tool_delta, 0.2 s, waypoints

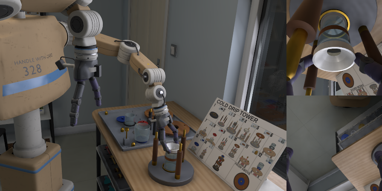R -144 290 692, 0 100 0, 28 0 96, 126, tips 0 -74 146, 0 74 147. L 150 562 989, 35 91 -23, 55 0 84, 58, tips 0 37 146, 0 -37 146. Base. Camera 687, 2 33 95, 100 -5 0

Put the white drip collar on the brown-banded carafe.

R500501500500500500500i500500500 L502501504500499500486t500469491i500542485 B500500500
